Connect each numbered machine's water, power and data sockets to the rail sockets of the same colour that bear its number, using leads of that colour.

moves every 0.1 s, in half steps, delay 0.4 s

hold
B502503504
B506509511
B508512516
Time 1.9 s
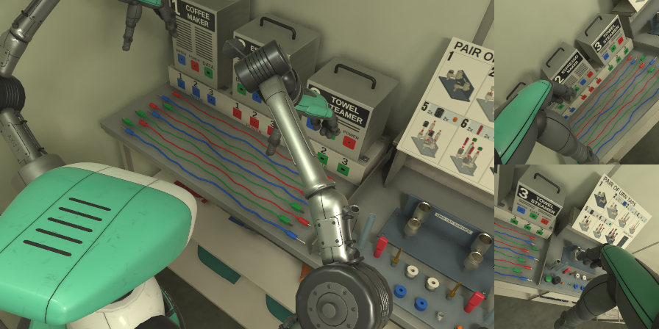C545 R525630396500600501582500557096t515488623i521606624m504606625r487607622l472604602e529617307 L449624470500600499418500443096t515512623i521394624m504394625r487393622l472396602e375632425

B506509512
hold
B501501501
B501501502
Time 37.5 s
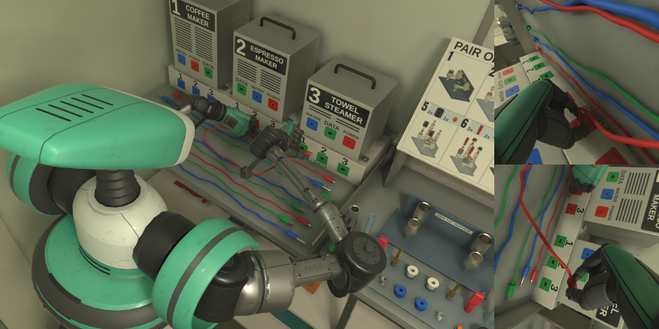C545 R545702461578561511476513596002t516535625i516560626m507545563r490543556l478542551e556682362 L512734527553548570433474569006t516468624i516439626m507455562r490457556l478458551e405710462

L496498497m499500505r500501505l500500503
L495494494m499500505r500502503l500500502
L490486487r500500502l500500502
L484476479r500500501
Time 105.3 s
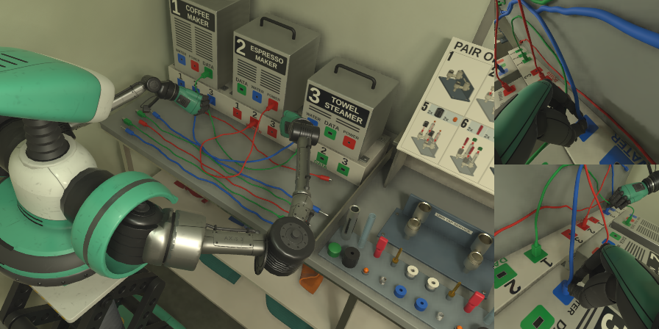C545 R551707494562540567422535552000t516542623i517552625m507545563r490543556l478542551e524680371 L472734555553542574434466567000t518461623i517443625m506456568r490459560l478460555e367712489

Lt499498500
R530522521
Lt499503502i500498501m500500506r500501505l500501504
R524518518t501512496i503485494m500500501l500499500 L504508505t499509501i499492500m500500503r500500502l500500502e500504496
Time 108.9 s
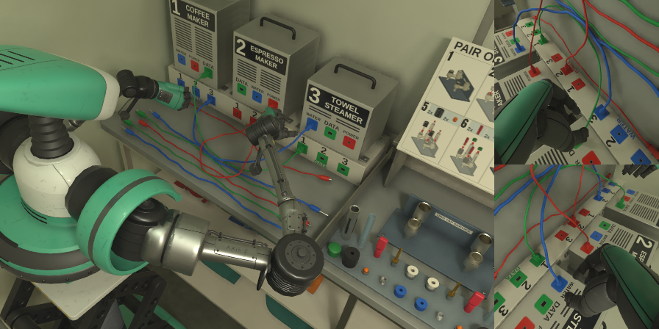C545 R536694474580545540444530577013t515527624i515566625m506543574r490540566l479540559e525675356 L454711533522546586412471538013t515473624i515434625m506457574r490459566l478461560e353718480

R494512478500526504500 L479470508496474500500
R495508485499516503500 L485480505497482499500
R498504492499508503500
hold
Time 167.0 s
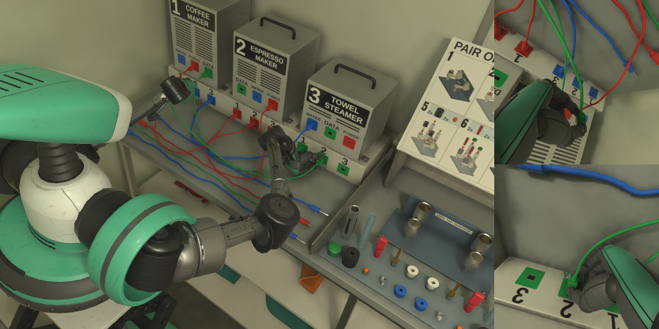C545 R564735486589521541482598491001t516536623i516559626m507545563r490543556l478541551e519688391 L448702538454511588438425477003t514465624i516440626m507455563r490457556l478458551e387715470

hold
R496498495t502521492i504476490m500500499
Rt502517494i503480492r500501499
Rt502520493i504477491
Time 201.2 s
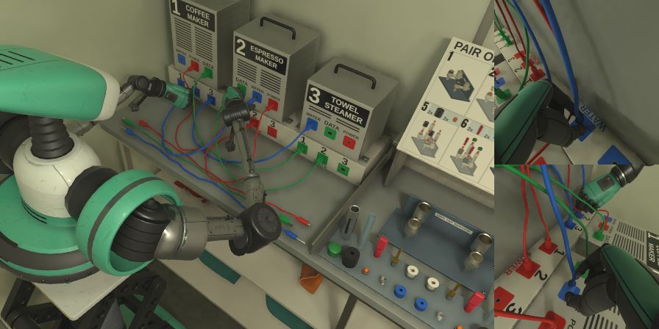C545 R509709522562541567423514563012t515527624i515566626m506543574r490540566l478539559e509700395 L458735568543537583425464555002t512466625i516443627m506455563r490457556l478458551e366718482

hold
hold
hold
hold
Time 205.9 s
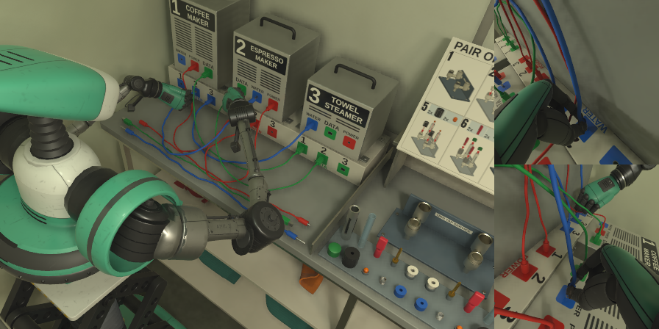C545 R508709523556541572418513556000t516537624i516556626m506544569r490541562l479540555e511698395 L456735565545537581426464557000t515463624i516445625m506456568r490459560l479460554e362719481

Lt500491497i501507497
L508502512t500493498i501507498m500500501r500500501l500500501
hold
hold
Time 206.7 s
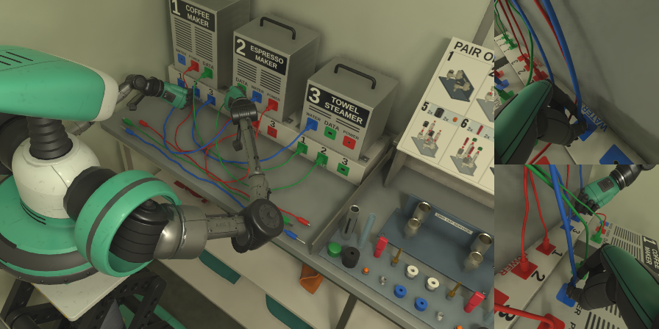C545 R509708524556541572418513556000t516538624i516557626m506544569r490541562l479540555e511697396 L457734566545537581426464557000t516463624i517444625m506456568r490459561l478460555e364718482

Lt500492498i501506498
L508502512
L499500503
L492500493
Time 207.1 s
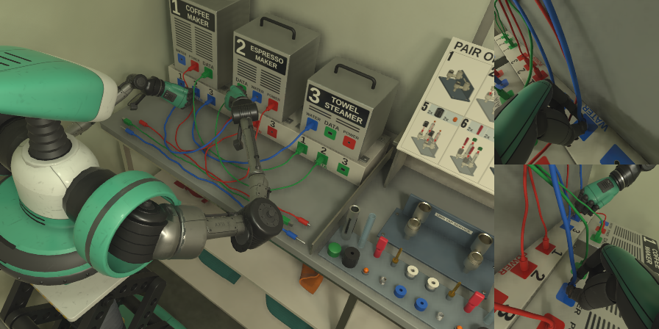C545 R510708525556541572418513556000t517538624i516557626m506544569r490541562l479540555e511696397 L458734567545537582426464557000t516463624i517445625m506456569r490459561l478460555e365718483

L492502493
L497502493501502502500t501491497i501509497
Lt501491497i501511497
Lt502490497i502512496m500500499r500499499
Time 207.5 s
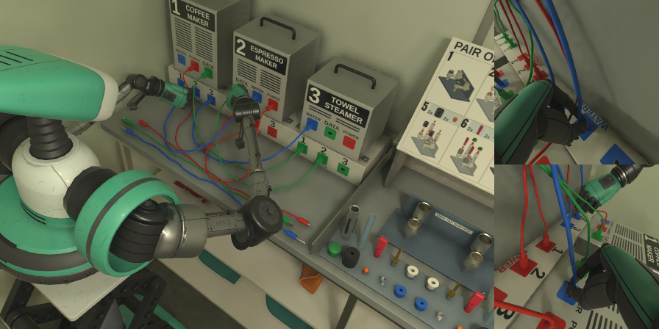C545 R511708526556541572418513556000t516538624i516557626m506544569r490541562l479540555e510696398 L457734567545537582426464557000t516462624i517444626m506456568r490459560l479460554e365718482

R517504507 Lt502488496i502513495m500500498l500500499
R519502511 Lt502486495i502514494r500499498
R519500516 Lt502485495i502515494m500500498l500499499
Lt503484494i503517493m500499498l500499499
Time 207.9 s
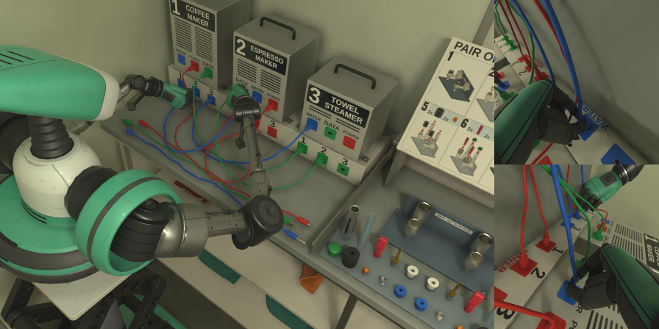C545 R511708526556541572418513556000t516538624i516557626m506544569r490541562l479540555e511696398 L457734566545536582427463557000t514461624i516444626m506456568r490459560l479460554e363718482

R520500515 Lt503483494i503518493r500499498l500499498
Lm500499498
R519502511
R506502504 Li504519492
R495500494 Lt503482493
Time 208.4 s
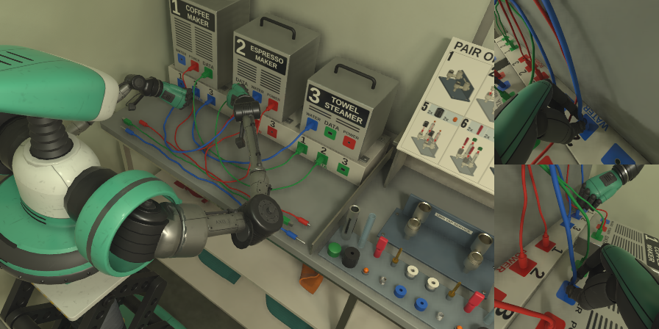C545 R511708527556542572418513556000t517538624i516557626m506544569r490541562l479540555e510695398 L457734566545536582427463557000t514461624i516444626m507456565r490458558l478459553e363718482

R494500492
R496500495 L493506499t503489495i493515493r500500499
Rt500507498i502489497m500500499r500500499 Lt502497499i493508496
Rt500508497i502488496l500500499 Li496510495
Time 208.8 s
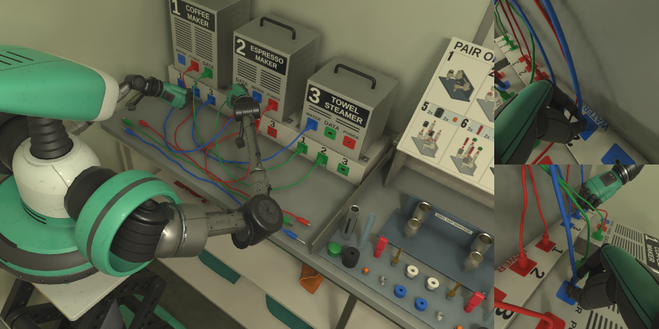C545 R511708527556541572418513556000t517538624i516557626m506544569r490541562l479540555e510696398 L457734566545536582427463557000t515460624i518444626m507455563r490457556l478458551e363718482

Rt500510497i502487496m500500498r500501498 Li502513494
Rt500511496i502486495m500501498l500501498
Rt501512496i503485495m500501498r500501498
Ri503486495m500500499 Lt508498500i502511495
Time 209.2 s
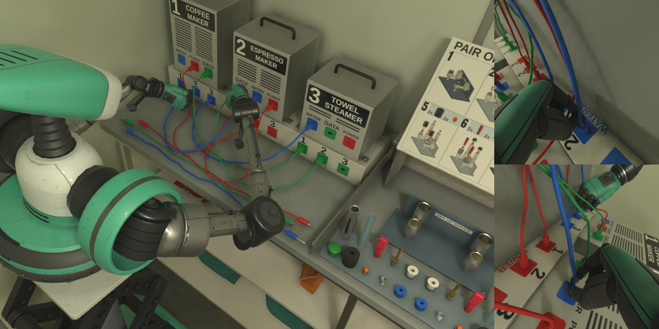C545 R511708526556541572419513557000t516538624i516557626m506544569r490541561l479540555e511696397 L457735565545537581427463557000t508447619i517450624m506455563r490457556l478458551e363719482

Rt500504498i501494497m500500502r500499502l500500501 Lt508507502i501502498m500502503r500502502l501501502
Rt499494500i499505499m500500505r500499505l501499504 Lt507519505i499490501m500504506r500502506l500501503
Rt499489500i498510499m500498505r500499504l500499504 Lt507524505i498484501m500501509r500502509l500501505
Rt499489501i498511500m500499504l500500503 Lt507526506i497483502m500500507l500501504
Rt500494500i499507500m500499503r500500502l500500502 Lt507522504i499491501m500499504r500500504
Rt500498500i500502500m500500502 Lt502507501m500500502r500500502l500500502
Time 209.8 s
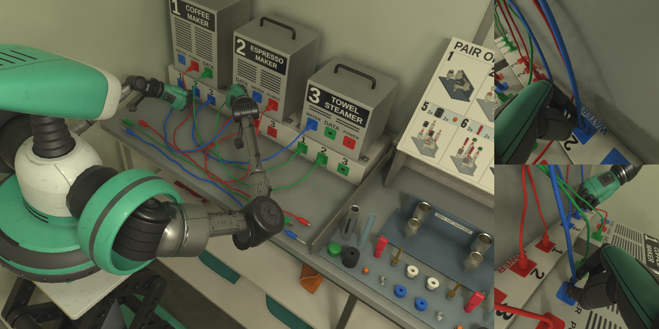C545 R511708526556541572418513556000t516538624i517556626m506544567r490542559l478541553e510696397 L457735565545537581427463558000t508448619i517450624m506455563r490458556l478459551e363718482

Rr500500502 Lt500499500m500500502
R499498498m500501501l500499501 L501498497l500500502
R497494493 L498498492t499497500l501501502
R491490486 L495494485e495508489
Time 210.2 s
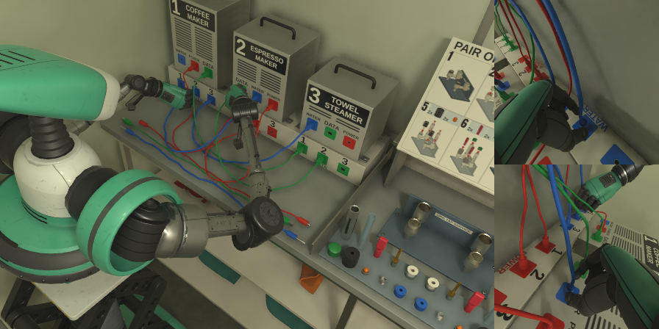C545 R510708526556541572418513556013t515527624i515567625m506543573r490541564l478540558e510696397 L456734566545537582427463557015t516474625i515434625m507457573r490460565l478460557e362718482

R483482479 L488486475
R476472469 L484476466
R474462459501502502500 L478464459
R473460449501508502500 L475456457499494498500
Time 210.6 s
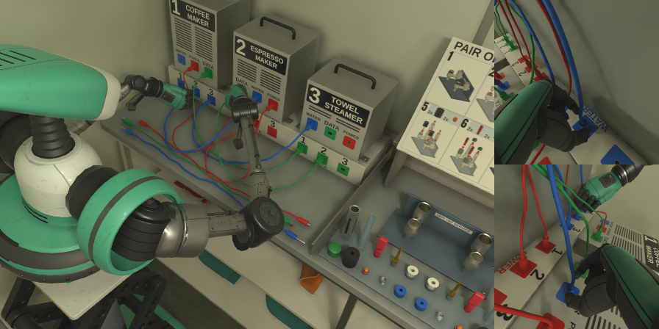C545 R510708525556541572418513556013t515527624i515567625m506544574r490540565l478539559e511696397 L457734565545537581427463557014t516474625i516433625m507457574r490460566l478460559e362719481

R476466436500516504500 L474454459498484496500
R479476424501526506500 L476458463495476494500
R485484414502532508500 L476460467494468492500e502524462
R488488410502536508500 L476462469493464490500
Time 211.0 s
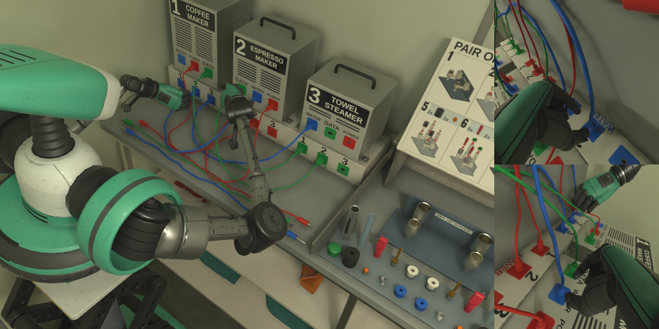C545 R506703520556541572419513557013t515527624i515567625m506544574r490540565l478539559e512697393 L454730559545537581427463557013t515473625i516433625m507457574r490460566l479461560e358720478

R489488408500538509500 L476460469495462489500
R494492408500540509500 L475460472495460489500
R503500414502540508500 L475462472495460489500
R517512419502540508500 L474468473494462487500
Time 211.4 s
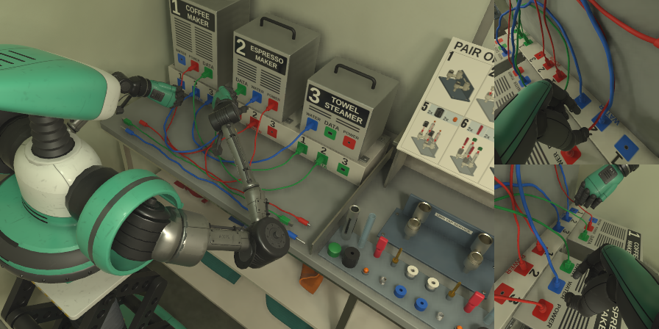C545 R502697504565543563428509569013t515527624i515567625m506544574r490540565l478539559e513701384 L448721551533538586417468546013t515473625i516433625m507457574r490460566l479461560e354723473

R533526426500540509500 L470480474495462489500e532520456
R546536429500540509500 L465494481493462490500
R551540431500540509500 L460508486493462490500e506514462
R552540433499540507500 L455514488495462489500e489508472
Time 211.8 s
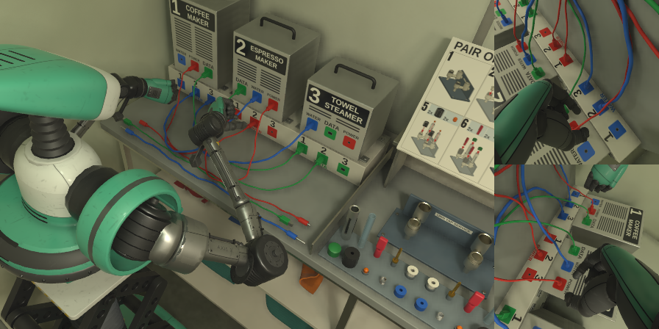C545 R501696485577546544448504586013t515527624i515567625m506544574r490540565l478539559e512705376 L442713545512540591406476523013t515473625i516433625m507457574r490460566l479461560e358728465

R550540434499538507500 L453518489495462489500e490508469
R552542433500538509500 L454520491493462490500e486504476
R554540432500540509500 L455520490493462490500e486500480
R554540432500540509500 L455518490495462489500e480498490
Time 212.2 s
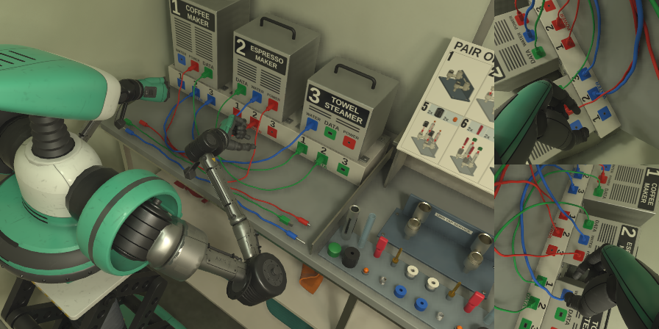C545 R510703469583551523473500596013t515527624i515567625m506544574r490540565l478539559e510708366 L434711541491544589401485498013t515473625i516433625m507457574r490460566l479461560e362732456

R552540433500538509500 L454520491495462489500e488502488
R551542436502538508500 L454518491493462490500e494502487
R548546439502540508500 L456520492493462490500e493500495
R541554452502536508500 L462524494495462489500e501500493
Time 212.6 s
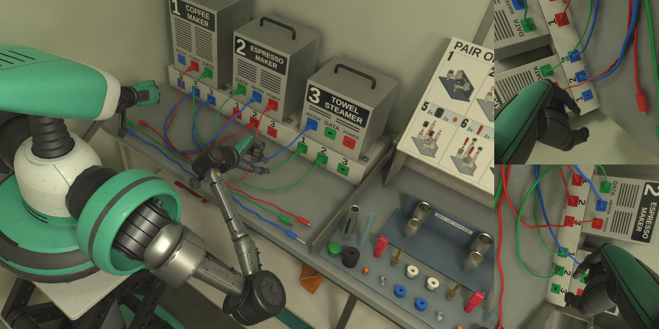C545 R521711454583556500500499600013t515527624i515567625m506544574r490540565l478539559e509708356 L423716539472549582404492472013t515473625i516433625m507457574r490460566l479461560e359733451

R527568469499530507500 L472534498493462490500e514504491
R514568487500522504500 L485542501493464490500e517502499
R503558496499514503500 L496548502496468491500e507498510
R500540500 L499550503497474495500e501498511
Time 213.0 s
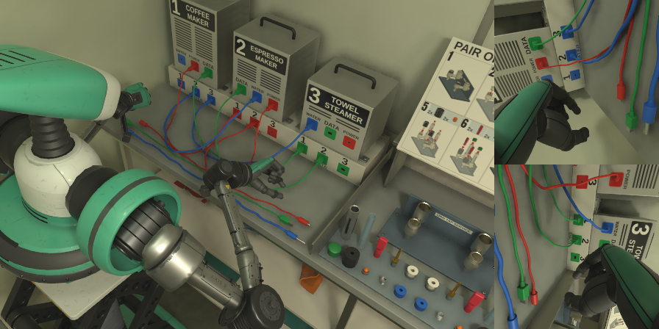C545 R531720440576562480527498596013t515527624i515567625m506544574r490540565l478539559e508707347 L413720537455556570415497448013t515473625i516433625m507457574r490460566l479461560e357733449

R498518501 L501544502498482496500e500500504
L500530500e501500497
L500514500499498498500
hold
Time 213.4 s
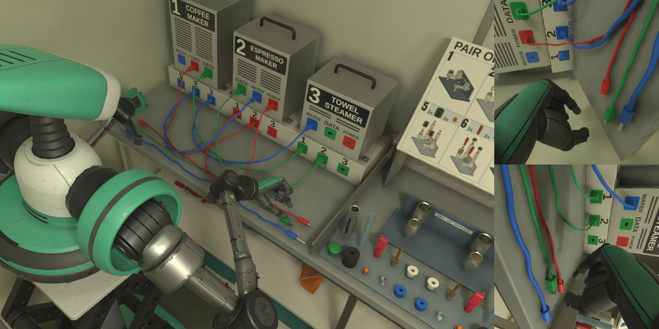C545 R535733435569564467543500590013t515527624i515567625m506544574r490540565l478539559e505711346 L409728536444562554431500428013t515473625i516433625m507457574r490460566l479461560e358733448

R500500500 L500500500
hold
hold
hold
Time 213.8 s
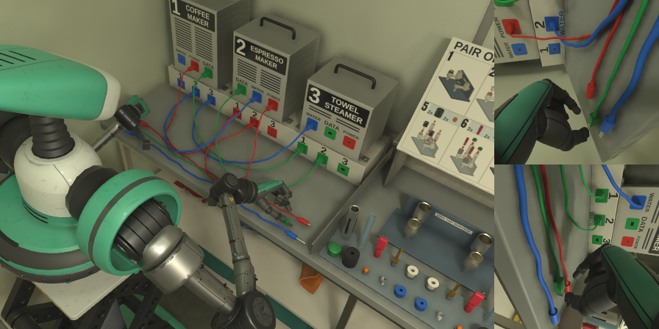C545 R534735435569564467544500590013t515527624i515567625m506544574r490540565l478539559e504711347 L409735536440564549437500423013t515473625i516433625m507457574r490460566l479461560e358733448

R499498498
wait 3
R497506499500504500500 L495508504
R495514498500506500500 L490516507498500501500
R495520498 L490522507
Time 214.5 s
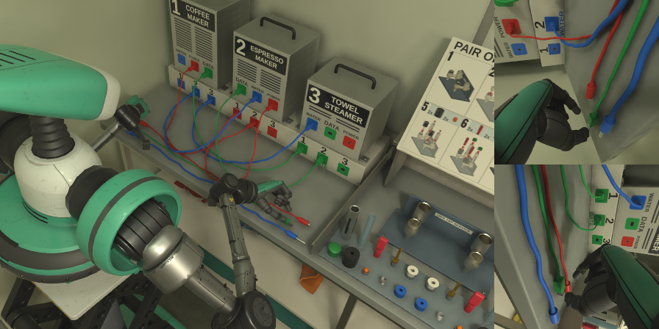C545 R534735435569564467543500590013t515527624i515567625m506544574r490540565l478539559e504711346 L409735536441564549437500423013t515473625i516433625m507457574r490460566l479461560e358733448

R499522498 L495524504
R502520499 L498522501
R500516500 L500518500
R498510501 L502510499
hold
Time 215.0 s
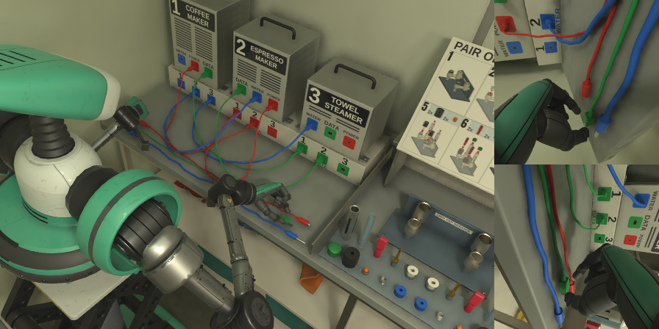C545 R534738435568564465546500589013t515527624i515567625m506544574r490540565l478539559e503712347 L408738537441564548437499423013t515473625i516433625m507457574r490460566l479461560e357733448

Li499500500
Rt501501500 L500502500t500500499
Rt501507499i501494499m500500499r500500499l501500499 Lt500496500i500503500
Rt502514497i502487497m500500497r500500497l501500497 Lt501494500i501505500
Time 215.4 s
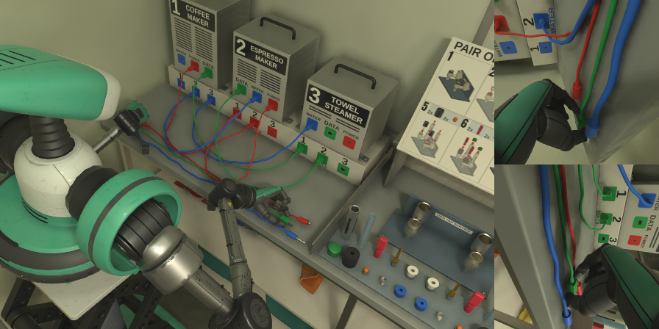C545 R534741435568564465546500589013t515527624i515567625m506544574r490540565l478539559e502713347 L408741537440564548437500423013t515473625i515433625m507457574r490460566l479461560e356733447

Rt502518495i503483495 Li501506500
Rt502514495i502486495m500500497r500500497l501500497 Lt501494500i501507500
Rt501513496m500500497r500500497 Lt500495500i501507500
Ri502487496m500500497l500500498 Lt500495500i501508500
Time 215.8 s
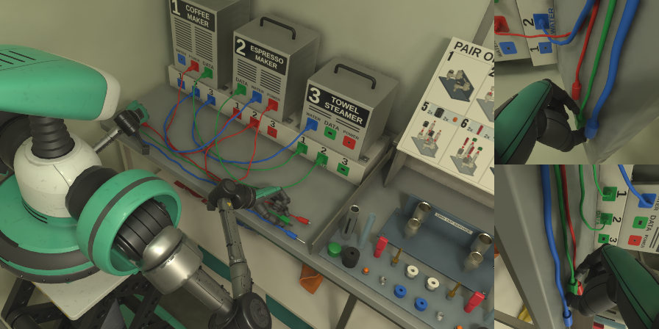C545 R534741435568564465546500589012t515528624i515566625m506544574r490540565l479539559e502713347 L408742537441564548437500423012t514472624i515433626m507457574r490460566l479461560e356733447

Rt501507498i501492498m500500497r499500497l500500498 Lt500496499i501507498
Rt501509497i501490497m500500497l500500498 Lt501489496i502513495m500500498r500500498l500500498
Rt502511496i502488496m500500497r500501497l500501498 Lt502482493i503519492m500500497r500500497
R502500499t502513495i502487495m500500497r500501498l500501498 Lt502481492i503520492m500500497l501500497
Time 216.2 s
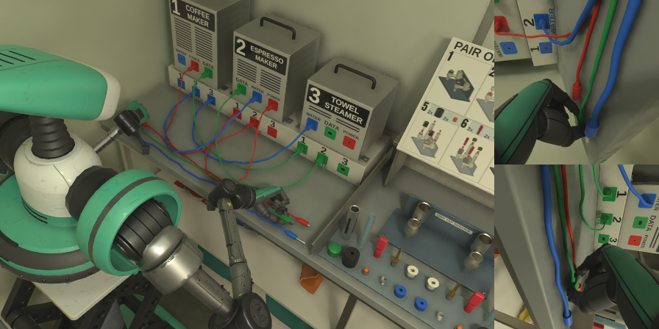C545 R534741435568564465546500589002t515535623i516560624m507544570r491540561l479539555e502713347 L408741537441564549437500423004t515466625i515438626m507457574r490460566l479461560e356733447

R502498499m500500497 Lt502481493i504521492m500500497r500500497
R500490500t502514495i503485495r500501499l500501499 L500492500m500500497r500500497l501499498
R500478500t501509498i501491498m500501498 L499480498m500500497r500500497l500500498
R498460501t500504499i500496499r500501499l500501499 L500462500t502484495i502518494m500500497r500500497l500500498
